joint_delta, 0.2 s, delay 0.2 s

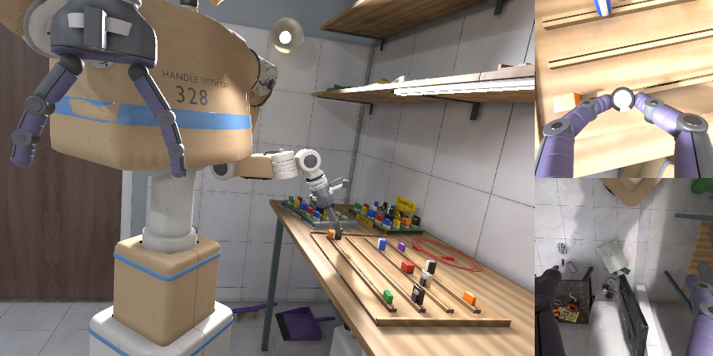R joints 150 59 -121 143 -81 34 128, 241 -343 1139, 0 0 -100, 77 64 0, 126, tips 0 -74 146, 0 74 147. L joints -24 5 4 131 38 -77 79, 286 413 878, 45 25 -86, 49 -87 0, 19, tips 0 18 146, 0 -18 146. Torso joints 590. Base. Camera 546 -554 1204, -47 86 -19, 86 49 11

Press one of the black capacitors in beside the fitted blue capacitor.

R500500500499500500499500t500500500i500500500 L502456591488276503630485t500486495i500519493 B500500500
